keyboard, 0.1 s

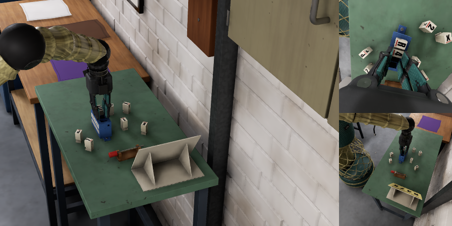R -221 1081 1672, 1 100 -1, 92 0 39, 23. Camera 1166, 1 54 84, 100 -2 0

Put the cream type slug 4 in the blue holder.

> z11
